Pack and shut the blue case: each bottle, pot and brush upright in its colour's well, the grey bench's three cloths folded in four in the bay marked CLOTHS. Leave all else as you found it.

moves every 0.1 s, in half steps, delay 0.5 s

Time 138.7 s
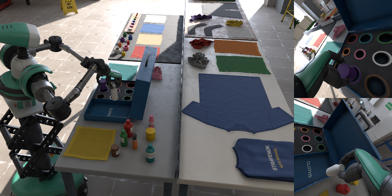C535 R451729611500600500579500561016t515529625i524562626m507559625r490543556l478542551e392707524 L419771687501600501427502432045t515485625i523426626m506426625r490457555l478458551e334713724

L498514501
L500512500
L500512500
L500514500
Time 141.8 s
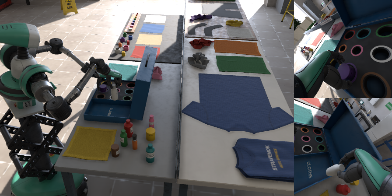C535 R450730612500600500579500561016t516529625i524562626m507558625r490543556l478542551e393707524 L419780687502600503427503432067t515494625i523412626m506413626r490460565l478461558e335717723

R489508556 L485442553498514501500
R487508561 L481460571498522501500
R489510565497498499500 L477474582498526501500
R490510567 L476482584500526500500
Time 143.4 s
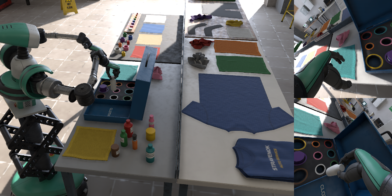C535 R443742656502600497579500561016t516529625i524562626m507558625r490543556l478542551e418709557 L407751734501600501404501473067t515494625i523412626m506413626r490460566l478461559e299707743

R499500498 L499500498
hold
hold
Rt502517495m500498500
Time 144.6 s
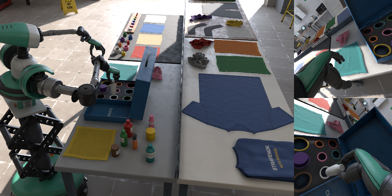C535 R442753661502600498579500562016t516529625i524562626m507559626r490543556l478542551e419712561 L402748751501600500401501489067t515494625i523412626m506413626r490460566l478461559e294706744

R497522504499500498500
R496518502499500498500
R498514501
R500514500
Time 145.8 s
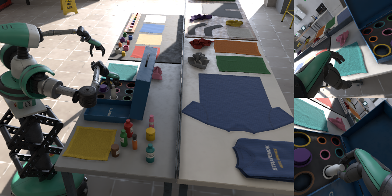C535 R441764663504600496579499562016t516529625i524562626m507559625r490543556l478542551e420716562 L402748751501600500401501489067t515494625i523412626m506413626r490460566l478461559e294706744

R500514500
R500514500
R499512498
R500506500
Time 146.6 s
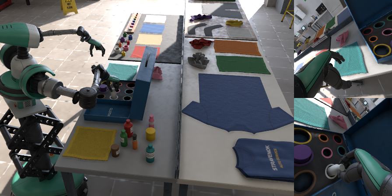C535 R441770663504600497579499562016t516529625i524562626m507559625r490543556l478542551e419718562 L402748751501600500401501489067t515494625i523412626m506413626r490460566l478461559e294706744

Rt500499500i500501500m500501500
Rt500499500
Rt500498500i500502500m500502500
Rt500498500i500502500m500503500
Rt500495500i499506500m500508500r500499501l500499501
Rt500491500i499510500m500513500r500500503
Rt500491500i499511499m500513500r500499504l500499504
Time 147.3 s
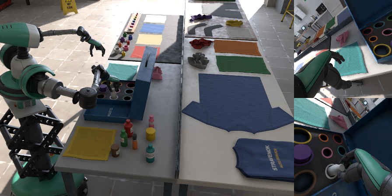C535 R441771663504600496579499562019t515528625i525563626m507559625r490543556l478542551e419719562 L402748751501600500401501489067t515494625i523412626m506413626r490460566l478461559e294706744

Rr500498507l501497505
Rt500498500l501499506
Ri500501500r500499504
R499498498t500499500i500501500m500502500r500500502l500501503
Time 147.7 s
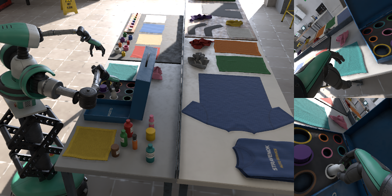C535 R441771663504600496579499562031t515523625i524569626m507567625r490542557l478541551e419718562 L402748751501600500401501489067t515494625i523412626m506413626r490460566l478461559e294706744

R499490498t500494500i500506500m500507500r500500502l500500502e501492502
R500480500t500488500i500512500m500512500e502486499
R500466500t500488500i500512500m499512500
R499456498
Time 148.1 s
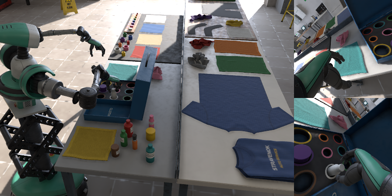C535 R441771663504600497579499562045t515517625i524577625m507576625r490540564l478539557e419718562 L402748751501600500401501489067t515494625i523412626m506413626r490460566l478461559e294706744

R499442494
R499434485m500501500
R500442458501502502500
R502460430502506504500
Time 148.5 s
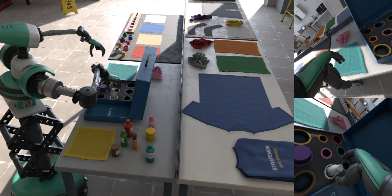C535 R441768663504600496579499562061t515509625i524585625m507585625r490540566l478539559e420717562 L402748751501600500401501489067t515494625i523412626m506413626r490460566l478461559e294706744

R503480412502508504500
R503494408504508503500
R505502407504508503500
R505502409502508504500
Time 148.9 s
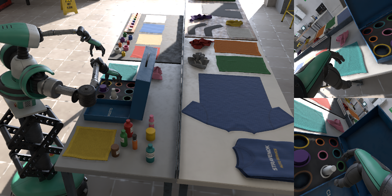C535 R441755660504600497579499561072t515504625i524590625m506590625r490540566l478539559e419714561 L402748751501600500401501489067t515494625i523412626m506413626r490460566l478461559e294706744

R506502411502508504500
R508504410501510502500
R510504409500512500500
R512504408498512501500e430492447
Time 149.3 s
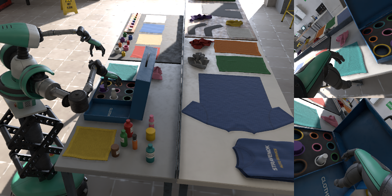C535 R442752641502600499582499557072t515503625i524590625m506590625r490540566l478539559e412711544 L402748750501600500401501489067t515494625i523412626m506413626r490460566l478461559e294706744

R512506408498510501500
R513506410500512500500
R513508410500512500500
R513506410500512500500
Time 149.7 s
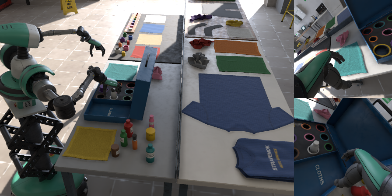C535 R443753622501600500586499551072t515503625i524590625m506590625r490540566l478539559e398708528 L402748751501600500401501489067t515494625i523412626m506413626r490460566l478461559e294706744

R513506410498512501500
R513506410498512501500e438498481
R513506410500512500500
R513506410500512500500
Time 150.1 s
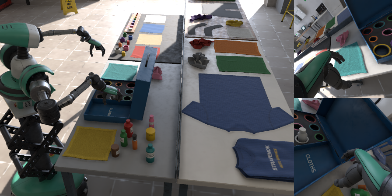C535 R446754602501600500590499543072t515503625i524590625m506590625r490540566l478539559e382706518 L402748751501600500401501489067t515494625i523412626m506413626r490460566l478461559e294706744

R514506409500512500500
R513506410500512500500
R513506410500512500500e463500497
R513506410500512500500e468506498
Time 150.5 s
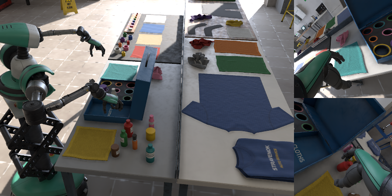C535 R449756583500600500594500535072t515503625i524590625m506590625r490540566l478539559e367704513 L402748751501600500401501489067t515494625i523412626m506413626r490460566l478461559e294706744

R513506410500512500500e472506498
R513508410500512500500e479502499
R511514415500512500500e482504500
R510520427498510501500
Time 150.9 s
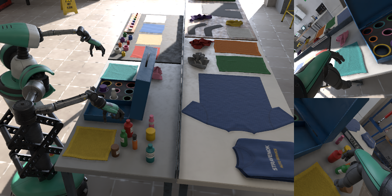C535 R451757563500600500596500527072t515503625i524590625m506590625r490540566l478539559e356703511 L402748751501600500401501489067t515494625i523412626m506413626r490460566l478461559e294706744

R507534455497506499500
R504544480
R500540496
R500526500500500500500
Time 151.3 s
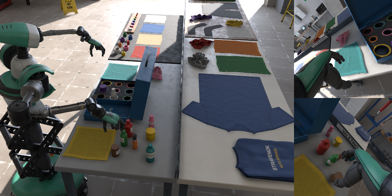C535 R454759543500600501598500518072t515503625i524590625m506590625r490540566l478539559e350704511 L402748750501600500401501489067t515494625i523412626m506413626r490460566l478461559e294706744

R500512500
hold
hold
R498510501t500501500i500498500m500498500
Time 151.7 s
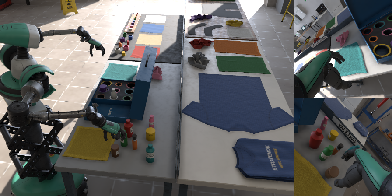C535 R455767535500600500599500514072t515503625i524590625m506590625r490540566l478539559e349705511 L402748751501600500401501489067t515494625i523412626m506413626r490460566l478461559e294706744

R497522499
R497532499t500507500i500495500m500496499r500500498l501500499
R499538498t500499500i500499500m500499500r500500501l501500500
R499538498t500506500i500497500m500497500r500500499l500500499e506510499
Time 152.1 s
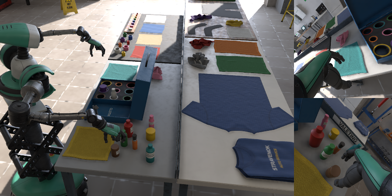C535 R455769535500600500599500514072t515503625i524590625m506590625r490540566l478539559e350705511 L402748751501600500401501489067t515494625i523412626m506413626r490460566l478461559e294706744

R498530501t500498499i500502500m500501500r500500501l500500501e502512499
R498524501
R500520500t500497500m500502500
R500512500
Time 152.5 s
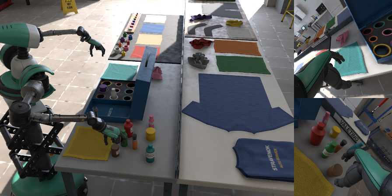C535 R455775535500600500599500514065t515507625i524587625m506587625r490540565l479539559e351705511 L402748751501600500401501489067t515494625i523412626m506413626r490460566l478461559e294706744

hold
hold
hold
Rt500504500i500495500m500495500
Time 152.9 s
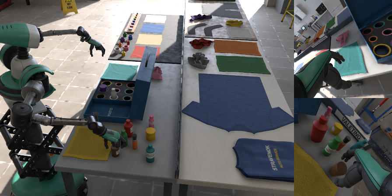C535 R455781535500600500599500514067t515506624i524588625m506588625r490540566l479539560e352707511 L402748750501600500401501489067t515494625i523412626m506413626r490460566l478461559e294706744

hold
Ri500495500m500495500
Rt500504500i500495500m500495500
Ri500495500m500495500
Rt500504500i500495500m500495500
Rt500504500i500495500m500495500
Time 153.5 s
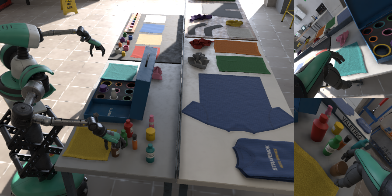C535 R455782535500600500599500514067t515506625i524587625m506587625r490540566l479539560e352707511 L402748751501600500401501489067t515494625i523412626m506413626r490460566l478461559e294706744

Rt500504500i500495500m500495500
Rt500504500i500495500m500495500
Rt500504500i500495500m500495500
Rt500505500i500495500m500495500
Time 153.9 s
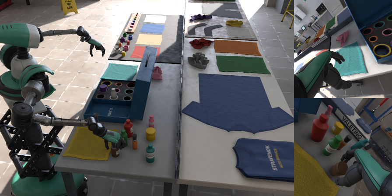C535 R455782535500600500599500514055t515511625i524580625m506580625r490540566l479539560e352707511 L402748751501600500401501489067t515494625i523412626m506413626r490460566l478461559e294706744

Rt500500499i500495500m501500500
Rt500504499i500499499m500499499
Rt501512498i499497499m500496498r500500498l500500498
Rt501519497i499494499m500492498r500500497
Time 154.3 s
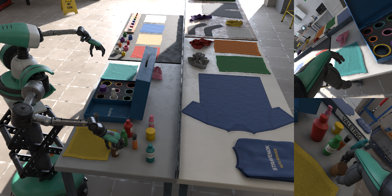C535 R455782535500600500599500514044t515515625i524574625m506574625r490540566l479539560e352707511 L402748751501600500401501489067t515494625i523412626m506413626r490460566l478461559e294706744

Rt501518497i499492499m500492498l501500497
Rt501517497i499491498m500491498r500500497l501501497
Rt501517497i499491498r500500497
Rl500500498
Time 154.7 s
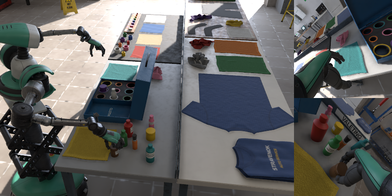C535 R455782535500600500599500514042t515515624i524571625m506572625r490540566l479539560e352707511 L402748751501600500401501489067t515494625i523412626m506413626r490460566l478461559e294706744

Rt501518497r500500497l500500498
hold
R500494500r500501497l500501498
R500484500
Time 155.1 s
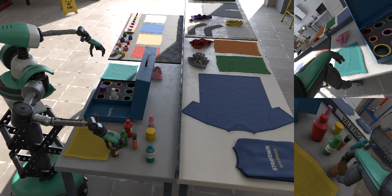C535 R455782535500600500599500514039t515518624i524571625m506572625r490540563l479539557e352707511 L402748751501600500401501489067t515494625i523412626m506413626r490460566l478461559e294706744

R500474500r500501498l500501498
R500466500
R500452500
R498438501r499501499l500501499
R498426501e487496500
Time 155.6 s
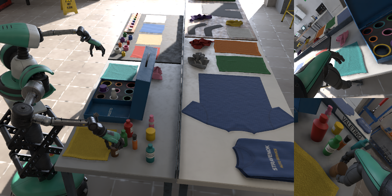C535 R455782535500600500599500514039t515518624i524571625m506572625r490540559l479540554e352707511 L402748750501600500401501489067t515494625i523412626m506413626r490460566l478461559e294706744

R500416500e487498500
R500410509e494492501
R499414525e503490501
R498430547500496500500
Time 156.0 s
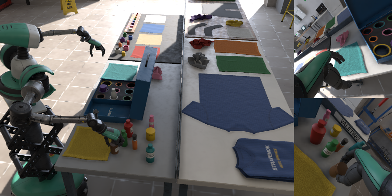C535 R455775535500600500599500514039t515518624i524571625m506572625r490541557l478541552e351705511 L402748750501600500401501489067t515494625i523412626m506413626r490460566l478461559e294706744

R497456572500490500500
R495480587500486500500
R495492591500486500500
R494500594501488502500
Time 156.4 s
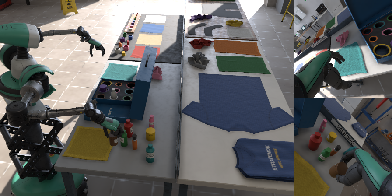C535 R455757535500600500599500514039t515518624i524571625m506572625r490542556l478542551e348704511 L402749750501600500401501489067t515494625i523412626m506413626r490460566l478461559e294706744

R494500594501488502500e541504503
R491502593500488500500e545504505
R488502592502486499500e543502506
R484502592502486499500e546504509
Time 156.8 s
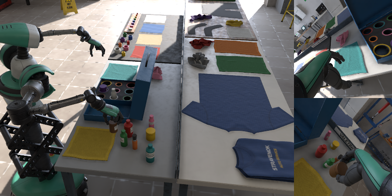C535 R454747549501600499598499520039t515518624i524571625m506572625r490542556l478542551e351702511 L402748751501600500401501489067t515494625i523412626m506413626r490460566l478461559e294706744

R481504591500486500500
R480506589500486500500
R478506590500486500500
R478506590500484500500
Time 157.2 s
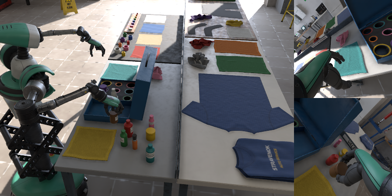C535 R453747569500600499596500529039t515518624i524571625m506572625r490542556l478542551e360702512 L402749750501600500401501489067t515494625i523412626m506413626r490460566l478461559e294706744

R478506590500484500500
R478506590502486499500
R476508589502486499500
R476506589500486500500
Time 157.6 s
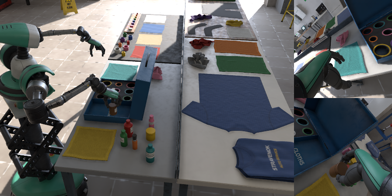C535 R449748589500600500592500539039t515518624i524571625m506572625r490542556l478542551e371702514 L402748750501600500401501489067t515494625i523412626m506413626r490460566l478461559e294706744

R477506591500486500500
R476506589500484500500
R470504587500484500500
R462502584502486499500
